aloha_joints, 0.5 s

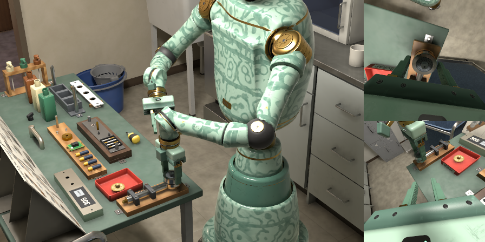R joints 33 36 -53 117 -140 56 -28, 414 -7 128, 28 77 -57, 94 -35 -2, 34. L joints 57 34 -65 94 96 -114 -85, 472 180 66, -1 0 -100, -9 100 0, 68. Torso joints 360. Base. Camera 1173 1668 1220, -39 -77 -50, -88 46 -3
[0.996, 0.589, -1.140, 1.638, 1.684, -1.984, -1.480, 0.62, 0.580, 0.621, -0.932, 2.045, -2.437, 0.975, -0.480, 0.31, 0.360, 0.000, 0.000, 0.000]

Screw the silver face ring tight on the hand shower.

[1.021, 0.603, -1.176, 1.641, 1.689, -1.946, -0.338, 0.62, 0.580, 0.621, -0.932, 2.045, -2.437, 0.975, -0.480, 0.31, 0.360, 0.000, 0.000, 0.000]
